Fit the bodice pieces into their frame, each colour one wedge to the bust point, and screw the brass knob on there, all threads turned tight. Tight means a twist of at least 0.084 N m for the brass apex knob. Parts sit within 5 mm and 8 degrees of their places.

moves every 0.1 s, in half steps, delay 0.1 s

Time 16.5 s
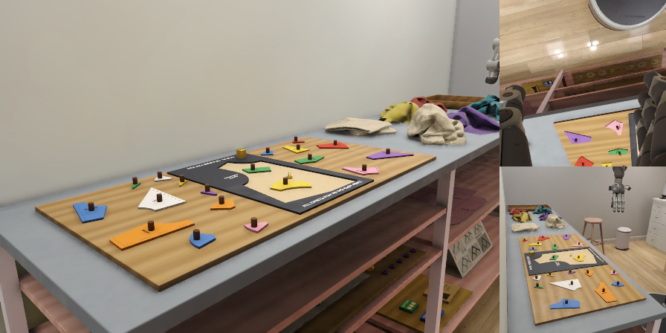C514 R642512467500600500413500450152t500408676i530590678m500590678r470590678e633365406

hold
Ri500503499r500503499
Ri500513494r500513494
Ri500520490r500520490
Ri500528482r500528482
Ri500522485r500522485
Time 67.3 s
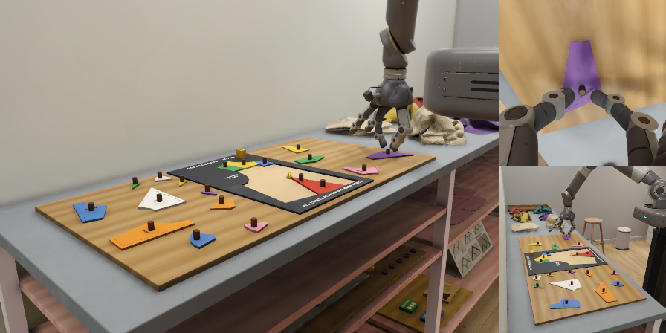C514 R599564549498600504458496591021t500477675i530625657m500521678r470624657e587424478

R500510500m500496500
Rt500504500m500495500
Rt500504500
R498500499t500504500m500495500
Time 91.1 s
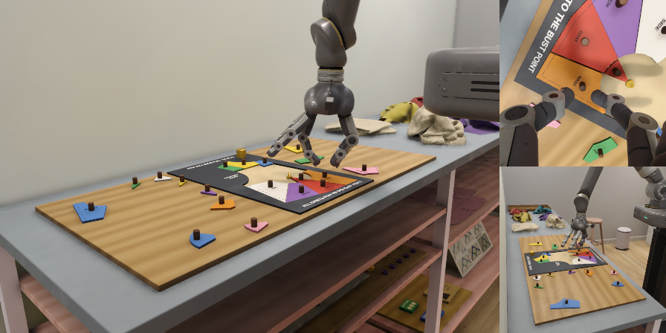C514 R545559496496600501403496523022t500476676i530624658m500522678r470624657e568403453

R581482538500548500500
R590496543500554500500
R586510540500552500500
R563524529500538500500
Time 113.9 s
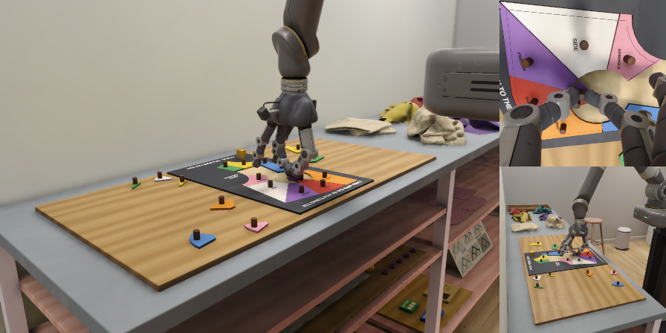C514 R524564490498600504440496580006t500483675i530596676m500512678r470594676e550408446

R498508501
R499508502
R502506499499502502500
R506504495t500507497i500499500m500490496
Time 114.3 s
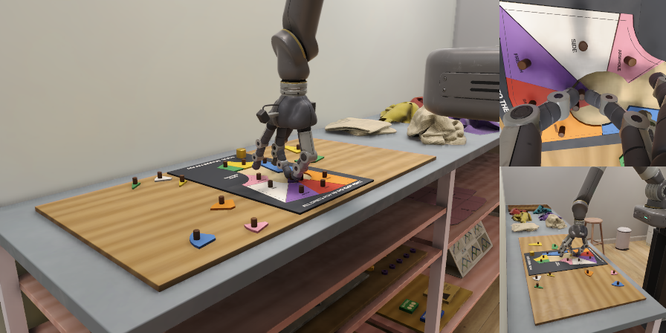C514 R524566490497600504440495580006t500483675i530596676m500512678r470594676e550410447

R505502497500502500500t500502499m500496499
R501502498t500499500i500501500m500501500
Rt500498500i500501500m500502500
R500498500t500497500m500503500
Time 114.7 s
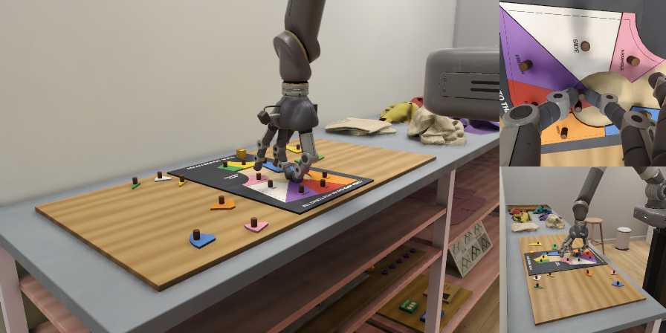C514 R524566490497600504441495581008t500482675i530596676m500514678r470594676e550410447

R500496500t500496500m500504500
R500496500t500494500i500514492m500507500r500514493
R500496500t500496500i500518489r500520489
Ri500519488r500522486
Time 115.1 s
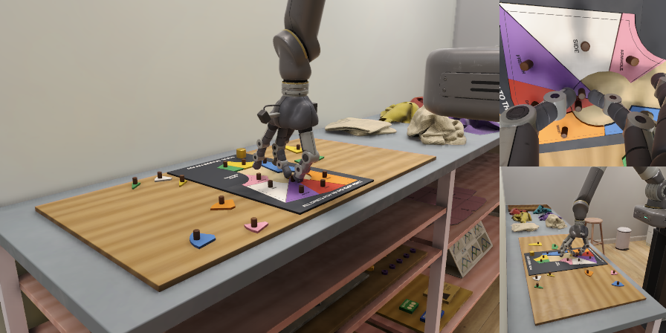C514 R524566490497600504441495581018t500478676i530602673m500519678r470601674e550409447

Ri500517488r500516489
Ri500511492r500512491
R500498500i500508494r500508494
R500482500
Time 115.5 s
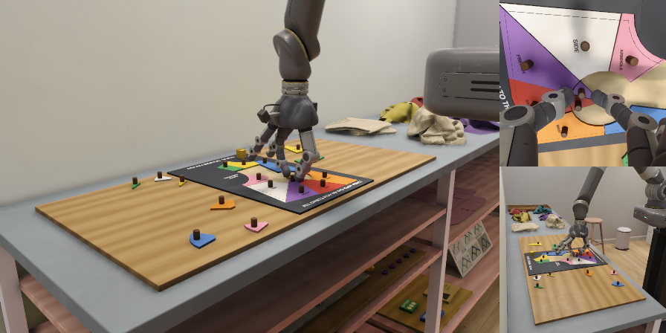C514 R524565490497600504441495581022t500476676i530622659m500522678r470623659e550409447

R499464498i500502498
R490456491500494500500r500501499
R479460479500488500500e500476465
R455468462500478500500i500503497
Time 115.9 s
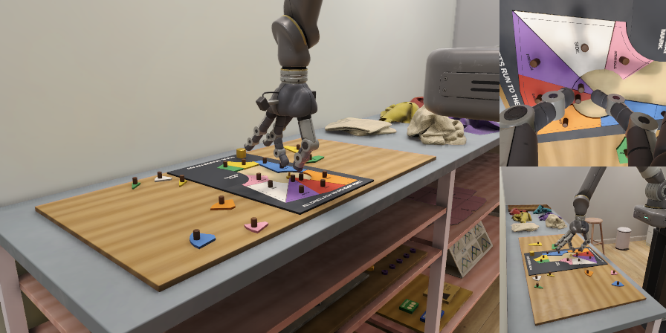C514 R523558488497600504439495579022t500476676i530622660m500522678r470624657e552405443

R435476444501468498500
R425484435501462498500
R420490431498462499500
R418500430498460499500
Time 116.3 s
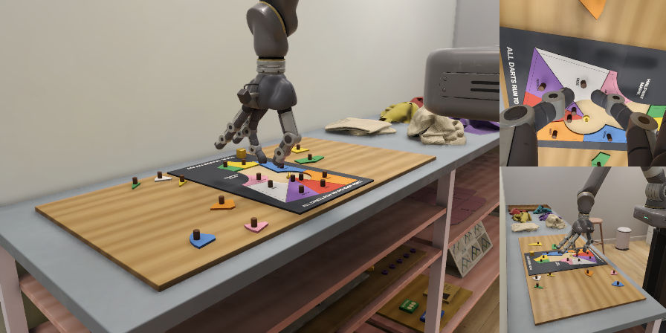C514 R508553476497600503421495561022t500476676i530622660m500522678r470623658e549402434

R420506431500460500500i500504496
R424512432500462500500
R430518438500466500500
R448526456499474502500
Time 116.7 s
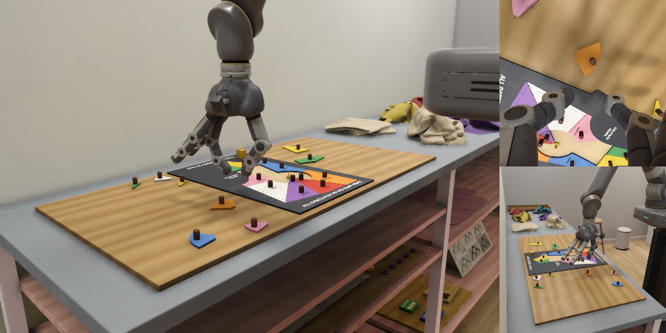C514 R491555460497600502406496535022t500476676i530622660m500522678r470623658e542404428

R470528475499484502500
R489518488
R499506498
hold
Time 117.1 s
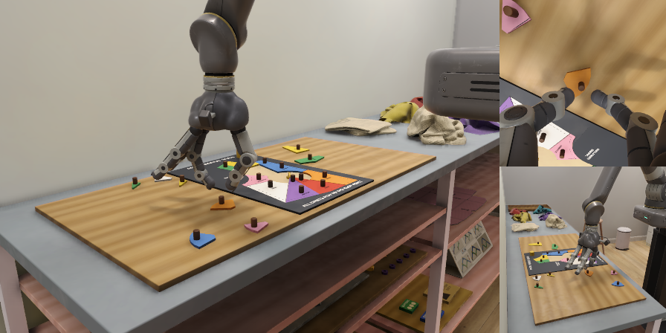C514 R485559455496600501403496525022t500476676i530622660m500522678r470623658e536409427

hold
hold
R500510500
R500522500
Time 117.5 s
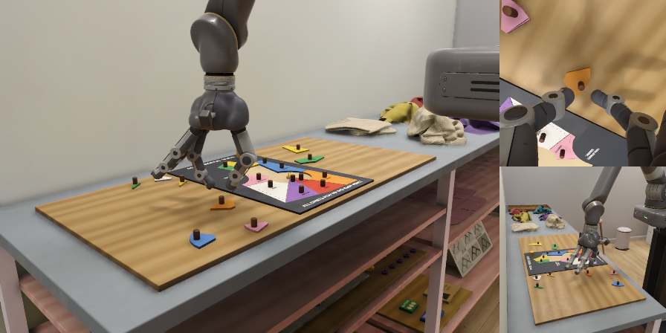C514 R485559455496600501403495526022t500476676i530622660m500522678r470623658e536409427

R502528501
R502526501t500503501i500503497m500495500
R500518500t500504501m500494500
R500512500t500504500
